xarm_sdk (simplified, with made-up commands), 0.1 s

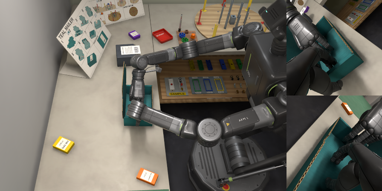R 606 -62 778, 6 1 -100, 4 100 1, 40, tips 15 20 124, 23 74 125, 6 76 126, -10 40 65, -21 39 58. L 619 66 801, 8 4 -100, 12 99 5, 30, tips 15 -24 125, 24 -69 125, 7 -69 125, -10 -40 71, -21 -39 60. Base. Camera 664 887 1922, -5 -66 -75, -100 5 2
right.set_servo_cartesian([606.3, -62.2, 777.6, 179.4, 3.4, 177.4])
right.set_gripper_position(353)
right.move_thumb(14.9, 19.9, 123.9)
right.move_index(23.3, 73.7, 125.2)
right.move_middle(6.3, 75.9, 125.6)
right.move_ring(-9.6, 40.5, 64.8)
right.move_little(-20.9, 38.8, 58.2)
left.set_servo_cartesian([619.2, 65.5, 801.4, 177.0, 4.5, 172.7])
left.set_gripper_position(266)
left.move_thumb(15.1, -24.0, 124.6)
left.move_index(23.8, -68.7, 125.4)
left.move_middle(6.6, -69.3, 125.3)
left.move_ring(-10.2, -39.7, 71.2)
left.move_little(-21.2, -39.3, 59.5)
base.move(0.0, 0.0, 0.0)

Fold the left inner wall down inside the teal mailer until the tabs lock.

right.set_servo_cartesian([604.4, -64.5, 765.3, 180.1, 3.0, 177.5])
right.set_gripper_position(375)
right.move_thumb(15.4, 18.5, 124.4)
right.move_index(23.9, 75.0, 125.1)
right.move_middle(6.2, 75.8, 125.6)
right.move_ring(-9.7, 40.6, 64.9)
right.move_little(-20.5, 38.8, 58.1)
left.set_servo_cartesian([619.3, 66.3, 796.8, 176.6, 4.1, 172.7])
left.set_gripper_position(267)
left.move_thumb(15.3, -24.1, 124.6)
left.move_index(22.9, -68.7, 125.5)
left.move_middle(6.7, -69.4, 125.2)
left.move_ring(-10.3, -39.9, 73.1)
left.move_little(-20.8, -39.3, 59.1)
base.move(0.0, -0.1, 0.0)
